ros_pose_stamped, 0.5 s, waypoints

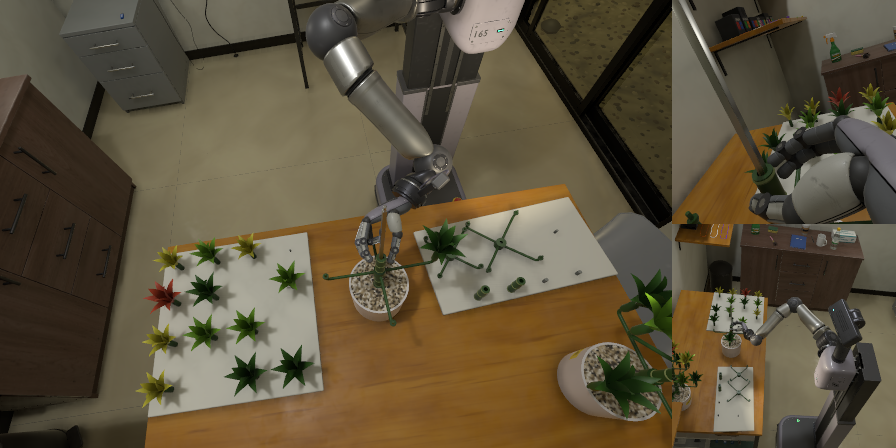R 599 -347 238, 92 -18 -36, -19 -98 0, 24, tips 13 21 105, 20 57 105, 5 58 105, -8 35 51. Base. Camera 827 -409 807, -48 -1 -88, 13 99 -9
pose: {position: {x: 0.5995, y: -0.3474, z: 0.2376}, orientation: {x: 0.821, y: -0.079, z: 0.562, w: 0.054}}
gripper: {position: 0.0241}
thumb: {thumb_x: 0.0129, thumb_y: 0.0207, thumb_z: 0.1050}
index: {index_x: 0.0200, index_y: 0.0572, index_z: 0.1052}
middle: {middle_x: 0.0053, middle_y: 0.0576, middle_z: 0.1054}
ring: {ring_x: -0.0085, ring_y: 0.0353, ring_z: 0.0507}
base: {forward: 0.0000, left: 0.0000, turn_left: 0.000}

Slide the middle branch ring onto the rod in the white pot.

pose: {position: {x: 0.5729, y: -0.3328, z: 0.2466}, orientation: {x: 0.826, y: -0.075, z: 0.557, w: 0.052}}
gripper: {position: 0.0409}
thumb: {thumb_x: 0.0129, thumb_y: 0.0126, thumb_z: 0.1040}
index: {index_x: 0.0200, index_y: 0.0664, index_z: 0.1052}
middle: {middle_x: 0.0053, middle_y: 0.0667, middle_z: 0.1054}
ring: {ring_x: -0.0085, ring_y: 0.0343, ring_z: 0.0547}
base: {forward: 0.0000, left: -0.0001, turn_left: 0.000}
